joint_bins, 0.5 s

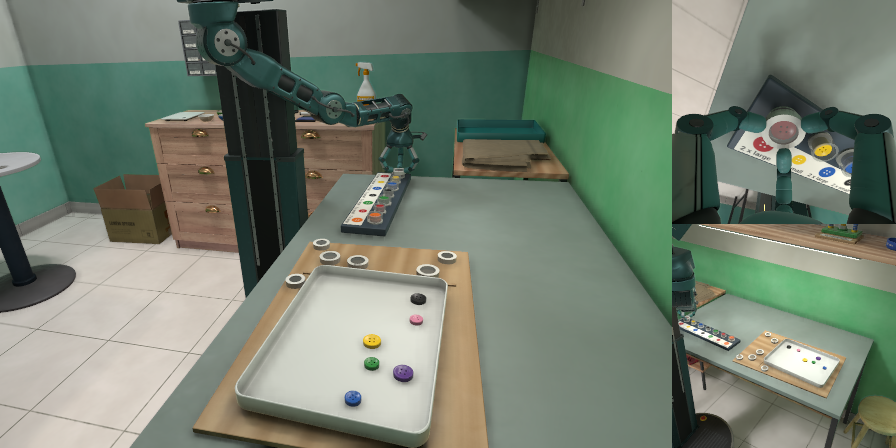R joints -130 51 41 29 -69 126, -329 417 45, 6 -1 -100, 100 -2 6, 43, tips 0 -30 136, 26 15 136, -25 15 135. Torso joints 749. Base. Camera 1164 508 509, -89 -20 -41, -20 98 -4

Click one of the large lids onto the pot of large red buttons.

128 129 126 128 129 127 48 128 126 128 127 131 128 130 131 128 128 128 128 128
